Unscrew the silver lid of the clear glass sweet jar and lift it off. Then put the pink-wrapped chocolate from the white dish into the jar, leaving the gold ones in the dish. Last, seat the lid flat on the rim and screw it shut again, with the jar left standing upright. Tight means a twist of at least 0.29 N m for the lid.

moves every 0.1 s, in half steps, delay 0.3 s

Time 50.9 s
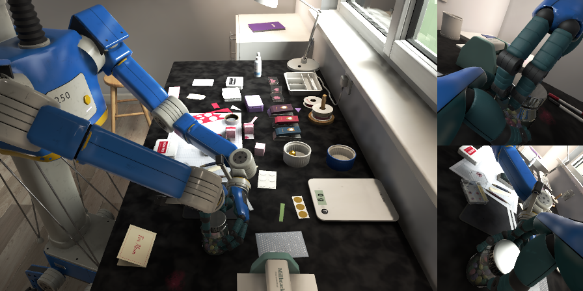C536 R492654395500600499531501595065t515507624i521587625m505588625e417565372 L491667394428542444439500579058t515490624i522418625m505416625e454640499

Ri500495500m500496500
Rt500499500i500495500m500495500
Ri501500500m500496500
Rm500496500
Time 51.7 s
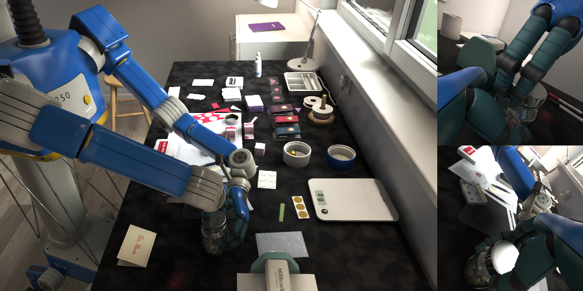C536 R492654395500600499531501595054t515510624i521580625m505578625e417565372 L491667394428542444439500579058t515490624i522418625m505416625e454640499

R498498502500504500500t502534492i500478495m500489497
R498496502500508500500t502534492
R498496502500516500500
R498498502500524500500e486494488
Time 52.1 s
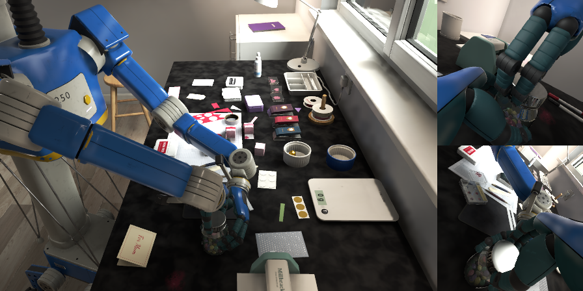C536 R492654395500600499531501595050t515513624i521578625m504577625e417565372 L491667394428542444439500579058t516490624i522418625m505416625e454640499

R498498502500530500500
R500498502500530500500
R500496500500524498500t508534492m500489498e488494492
R500496500500518498500t511534492
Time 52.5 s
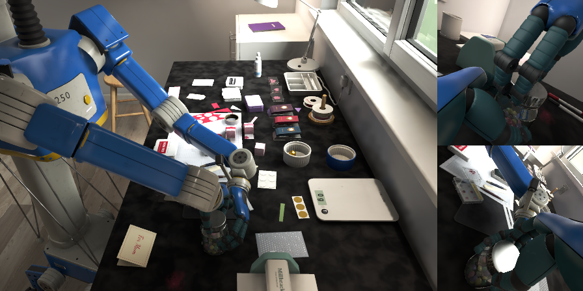C536 R492654395499600499543501590049t512513624i523578625m504577625e414563371 L491667394428542444439500579058t515490624i522418625m505416625e454639499

hold
Rt513533492i496479495m500488497 Lt505467493i498521496m499513498
hold
Rt514534492i496478495
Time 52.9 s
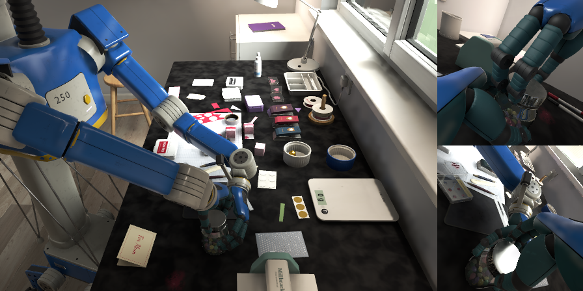C536 R492654395500600500554500584048t509514624i524577625m504578625e412562369 L491667395428542445439500580058t515490624i522418625m505416625e454639498

hold
Rt515534492
hold
Rt513531493i498480496m500489497 Lt506471495i499520497m500513498
